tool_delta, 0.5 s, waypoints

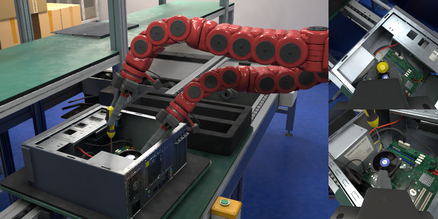R -68 566 1043, -65 70 -28, -13 27 96, 0. L -164 448 1016, -46 88 -11, -28 -3 96, 23. Camera 1518, -1 38 92, 100 1 0

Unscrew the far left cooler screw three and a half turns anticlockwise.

R497501503500499500501 L509505499472495561477
